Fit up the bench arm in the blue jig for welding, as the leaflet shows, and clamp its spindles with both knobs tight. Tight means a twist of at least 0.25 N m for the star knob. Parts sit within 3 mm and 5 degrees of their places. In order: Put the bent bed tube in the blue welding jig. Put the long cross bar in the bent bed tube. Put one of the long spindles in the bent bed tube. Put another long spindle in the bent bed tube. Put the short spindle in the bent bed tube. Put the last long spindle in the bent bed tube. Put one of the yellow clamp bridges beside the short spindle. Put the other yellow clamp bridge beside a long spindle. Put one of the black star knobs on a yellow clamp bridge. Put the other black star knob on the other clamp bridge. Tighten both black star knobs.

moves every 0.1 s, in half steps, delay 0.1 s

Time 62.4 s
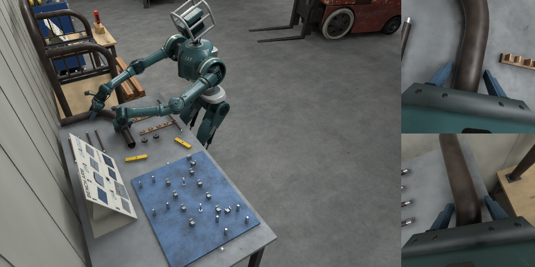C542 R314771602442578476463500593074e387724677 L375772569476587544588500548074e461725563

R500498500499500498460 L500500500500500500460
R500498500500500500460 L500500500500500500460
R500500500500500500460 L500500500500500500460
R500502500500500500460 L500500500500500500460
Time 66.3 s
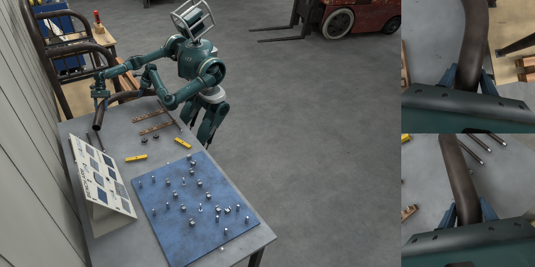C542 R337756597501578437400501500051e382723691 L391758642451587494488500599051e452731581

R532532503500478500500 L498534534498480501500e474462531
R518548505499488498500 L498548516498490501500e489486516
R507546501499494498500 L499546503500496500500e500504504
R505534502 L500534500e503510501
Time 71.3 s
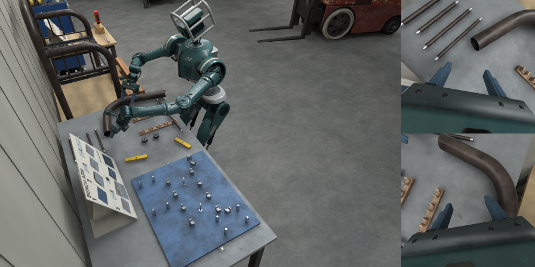C542 R374754617471581449413500549074e383730717 L375755541452584527549500587074e472714550

B498516477
B497519471
L500500500 B497523465
B496527459
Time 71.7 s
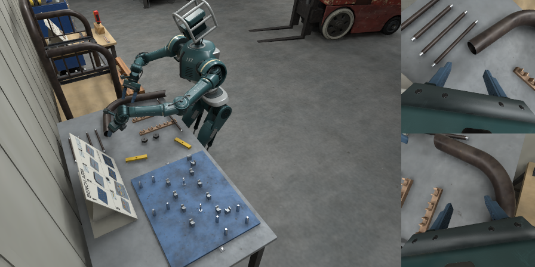C542 R375754620468581451416500554074e390730720 L371755544454584530554500584074e469714547

B496530454
B496532450
B496535446
B496537443
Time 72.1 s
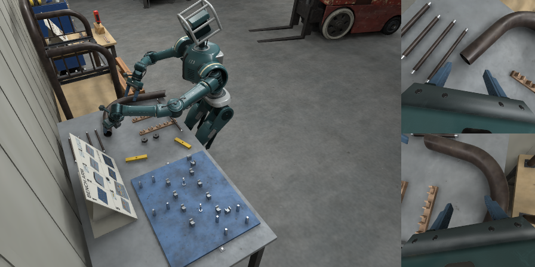C542 R378754627461581455424500565074e406730723 L364755552459584535564500576074e461714542

B496538441
B496539440
B495540439
B495540439
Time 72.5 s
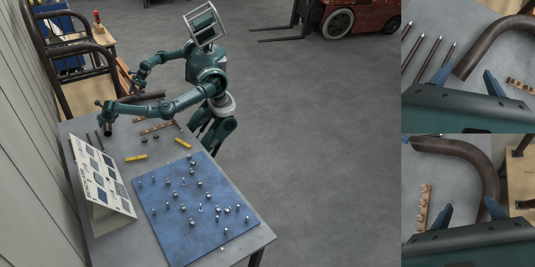C542 R382754635454581462436500577074e426730725 L356755563465584542577500564074e450714537

B496539440
B496538442
B496536444
B496534447
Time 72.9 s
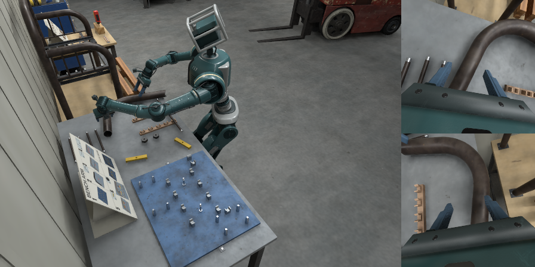C542 R388754642449581471451500587074e447730723 L349755576473584547587500550074e438714534

B496531452
B496528456
B497525462
B497521467
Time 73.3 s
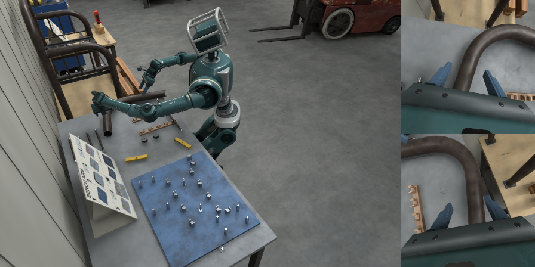C542 R394754647445581479464500593074e464730719 L346755588480584551593500537074e427714534

B498517473
B498513479
B499509487
B499504494
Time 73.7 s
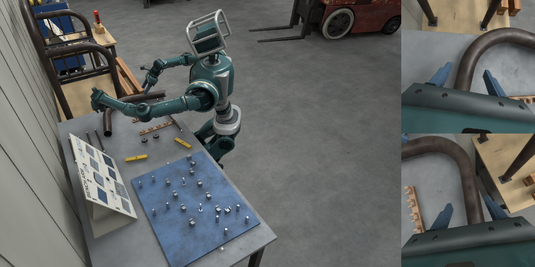C542 R398754650443581483471500596074e474730716 L345755595484584552596500529074e421714534

hold
hold
hold
hold
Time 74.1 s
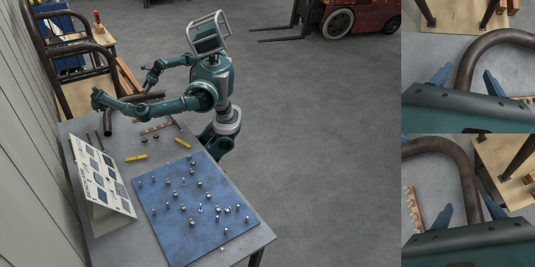C542 R398754650443581484473500596074e475730715 L345755596485584552596500528074e421714534

R495526504 L497526503
R493552510 L496552506500502500500
R493564510499502498500 L496566506
R496558506 L498560505
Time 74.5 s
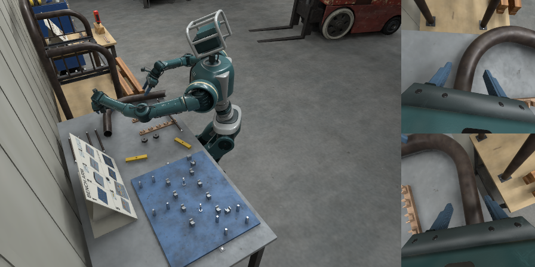C542 R398757651443581484472500596074e476732715 L345759596485584552596500528074e421716536

R500550500 L501550502
R502540499 L500542500
R500524500 L500524500
hold
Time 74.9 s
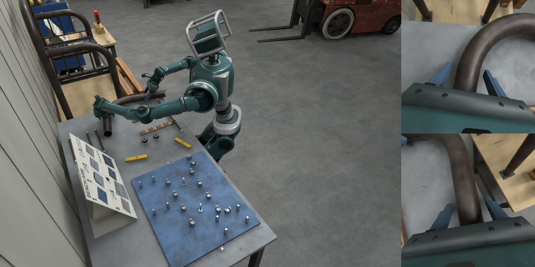C542 R397770652444581484473500596074e479737715 L345771597485584553596500527074e421721538

hold
R500500500500500500460 L499498498500500500460
R500500500500500500460 L500500500500500500460
R500500500500500500460 L500500500500500500460
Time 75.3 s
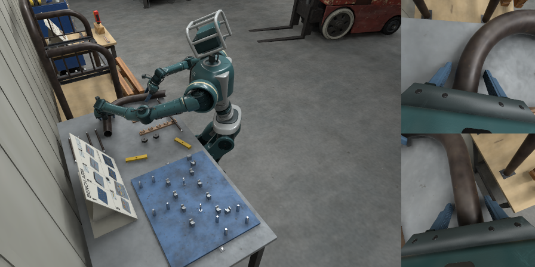C542 R397771652443581484473500596073e479737715 L345773597485584553596500527071e422721538

R500500500500500500460 L500500500500500500460
R500500500500500500460 L497500499500500500460
R500500500500500500490 L497500499500500500490
R500500500500500500490 L497500499500498500490
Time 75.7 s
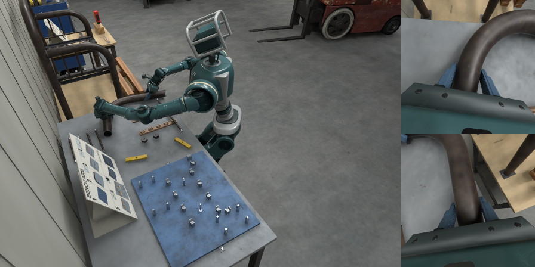C542 R397771652443581484473500596051e479737715 L345773597486584553596500526053e422721539

R500500500500500500490 L497500499500498500490
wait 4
R500488500 L497488499
R500474500 L497474499
R500456500 L498454501
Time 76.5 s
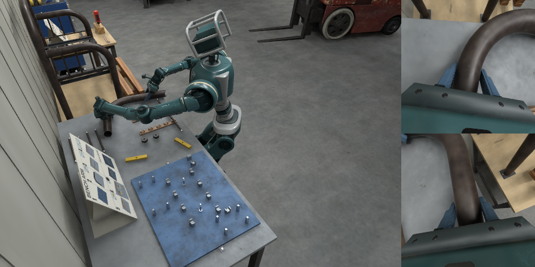C542 R397770652444581484473500596051e479737715 L345772597487584552597499526053e421721539

R503442501 L500438500
R503422501 L501418497501496502500
R501414502500496500500 L506410493501494502500
R495426502499486503500 L516422477501484502500
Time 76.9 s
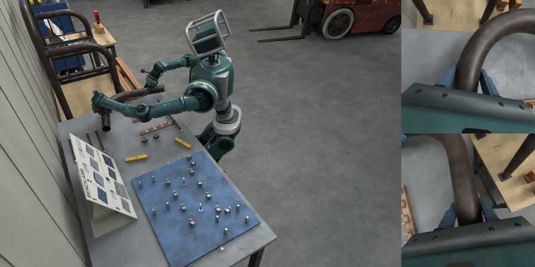C542 R397758652444581484473500596051e477733715 L345760596486584552596499527053e421717537

R491450504499478503500 L532446464501476502500
R486472504498472501500 L541470455501470502500
R485486505500470500500 L546484456502468499500
R484494503501472502500 L547494457502468499500
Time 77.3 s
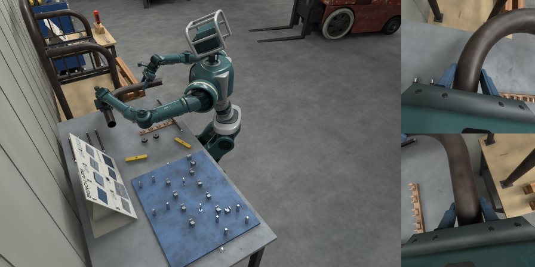C542 R394749653448581474457501590051e475728717 L352751589477584549591500542053e424714521

R483496501501472502500 L548494459501468502500
R481496497501470502500 L549494458501468502500
R481496496501470502500 L550494460500468500500
R480496494500470500500 L551494462500468500500
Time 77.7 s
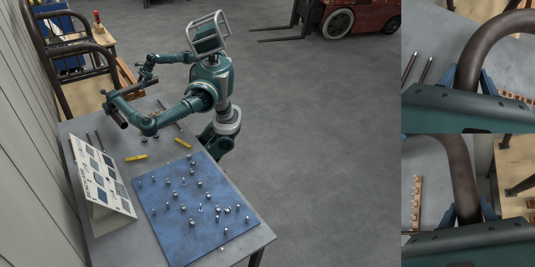C542 R390749653454581464438501579051e474727716 L362751582467584543580500561053e431715506

R479496492500470500500 L552494464500468500500
R480496489501472502500 L553494466501468502500
R480496489501472502500 L552494468501468502500
R476496486500470500500 L555494471500466500500
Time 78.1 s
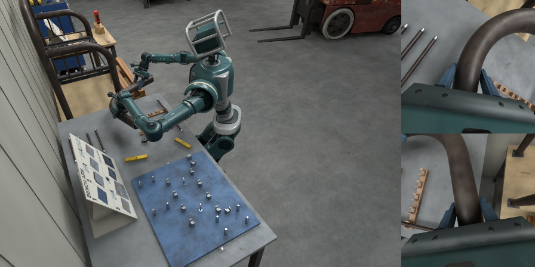C542 R385749651463581455423501564051e469726712 L373751575459584535565500576053e439714496

R476496485500470500500 L553494472500466500500
R477496482501470502500 L554494474501468502500
R478498481501472502500 L553496476501468502500
R478498479501472502500 L552496479500468500500
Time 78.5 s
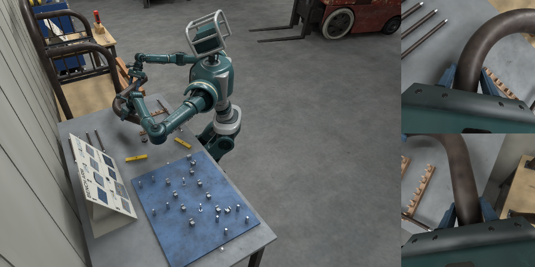C542 R380749647474581447411501545051e462724705 L385751570452584526546499589053e444713490

R478498479502474499500 L548494481500468500500
R482496479502476499500 L543494483500472500500
R486496484501480502500 L536494486498478501500
R491498489501486502500 L526494490499482503500
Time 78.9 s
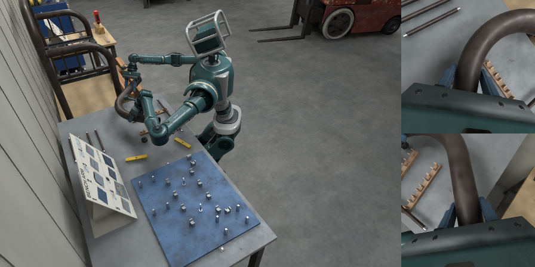C542 R376749642485581443404501528051e455721696 L395751568449584516529499596053e447713488

R493498494501490502500 L518496492499486503500
R497498499 L510496493
R501496502502498499500 L504494494500494500500
hold
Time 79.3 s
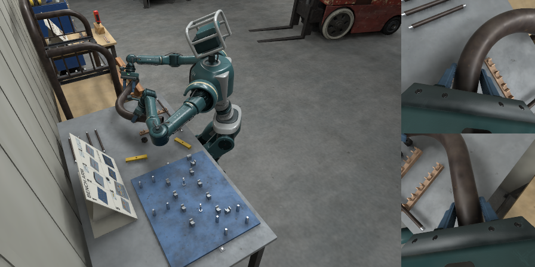C542 R374749640488581442402500522051e452720692 L398751567448584513523499597053e447713488

hold
hold
B498503503
B495508508
B491513514
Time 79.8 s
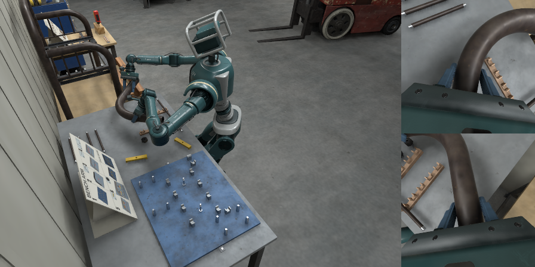C542 R374749639488581442402501521051e452719691 L398751566448585513523499597053e448713487

R501496502 B488519520
B485524525
B482528529
B479531533
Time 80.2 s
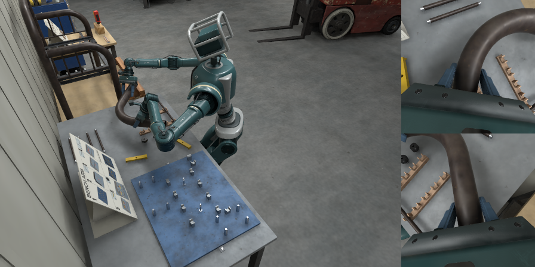C542 R375749626491581442401501517051e450719679 L403751555448585510518499598053e457713476

B478534535
B476536538
B476537538
B476537539
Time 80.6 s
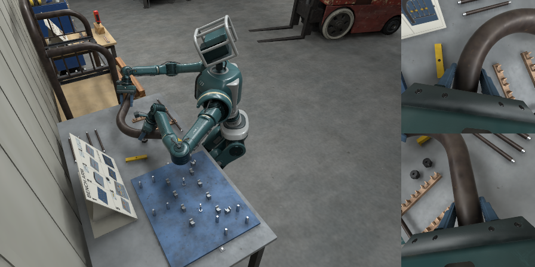C542 R380749593497581441400501506051e449719656 L415751525447585505507499600053e476713454

L501494497 B476536538
B477534536
B479531533
B482528529
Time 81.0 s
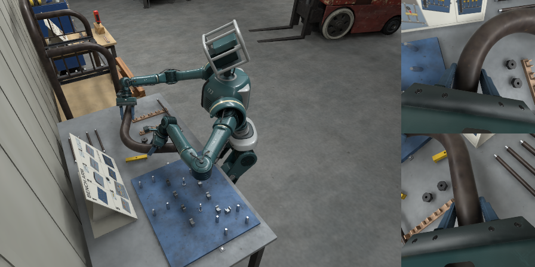C542 R388749564503581441400501496051e450719631 L429751500447585500497499600053e500713433

B485524525
B488519520
B491514515
B495508509
